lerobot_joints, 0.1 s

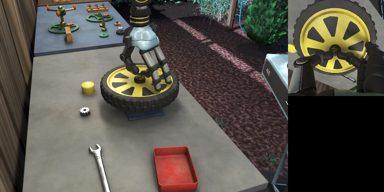R joints 32 26 36 119 -23 41 -132, 608 -23 137, 0 0 -100, -86 50 0, 10, tips 0 -20 158, 30 96 176, 0 13 160, -30 95 176. Torso joints 500. Camera 497 767 563, 10 -83 -54, -99 -12 0
{"j1.pos": 32.4, "j2.pos": 26.1, "j3.pos": 35.9, "j4.pos": 119.3, "j5.pos": -22.7, "j6.pos": 41.4, "j7.pos": -131.7, "grip.pos": 6, "thumb_x.pos": 0.0, "thumb_y.pos": -19.8, "thumb_z.pos": 158.2, "index_x.pos": 30.3, "index_y.pos": 96.2, "index_z.pos": 176.0, "middle_x.pos": 0.0, "middle_y.pos": 13.1, "middle_z.pos": 160.0, "ring_x.pos": -30.3, "ring_y.pos": 94.9, "ring_z.pos": 175.7, "t1.pos": 499.8}

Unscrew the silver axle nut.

{"j1.pos": 32.0, "j2.pos": 25.9, "j3.pos": 35.5, "j4.pos": 119.3, "j5.pos": -22.2, "j6.pos": 41.4, "j7.pos": -130.1, "grip.pos": 8, "thumb_x.pos": 0.0, "thumb_y.pos": -20.5, "thumb_z.pos": 157.9, "index_x.pos": 30.3, "index_y.pos": 95.9, "index_z.pos": 176.2, "middle_x.pos": 0.0, "middle_y.pos": 14.3, "middle_z.pos": 159.9, "ring_x.pos": -30.3, "ring_y.pos": 95.8, "ring_z.pos": 176.2, "t1.pos": 499.8}
